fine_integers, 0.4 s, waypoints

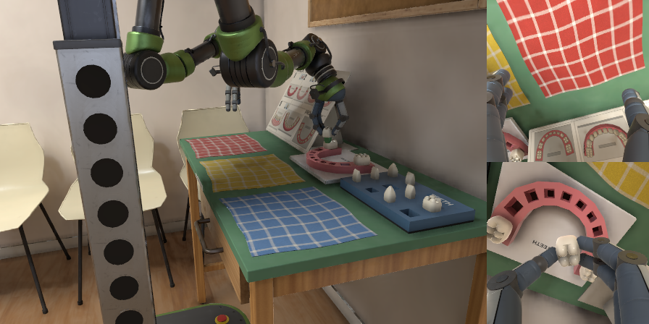R 489 61 894, 0 0 -100, -53 85 0, 19, tips 0 -18 144, 12 18 146, -12 18 146. L 299 399 940, 0 0 -100, 42 91 0, 126, tips 0 75 145, 12 -74 147, -12 -74 147. Base. Camera -52 -913 1147, 26 92 -30, 96 -28 -4
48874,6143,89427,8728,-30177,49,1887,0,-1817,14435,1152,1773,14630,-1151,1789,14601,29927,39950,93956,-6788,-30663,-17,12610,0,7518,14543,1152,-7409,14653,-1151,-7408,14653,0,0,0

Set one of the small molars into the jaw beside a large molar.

49537,12788,88824,5110,-30942,-27,410,0,22,13708,1151,60,13918,-1152,26,13906,29943,39970,93941,-6792,-30676,-28,12610,0,7519,14542,1151,-7410,14652,-1152,-7410,14652,-13,-5,-1
